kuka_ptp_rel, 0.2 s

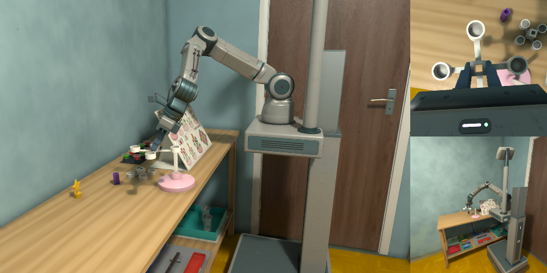R joints -16 58 61 103 -94 62 -74, 442 461 198, 48 12 -87, 23 -97 -1, 25. Torso joints 601. Base. Camera -34 1408 525, 28 -92 -27, -96 -29 0

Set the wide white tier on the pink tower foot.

PTP_REL {A1 3.18, A2 -5.00, A3 2.55, A4 7.17, A5 2.83, A6 2.29, A7 6.78}
GRIP(0.4)
SET_torso({t1 -1.9})
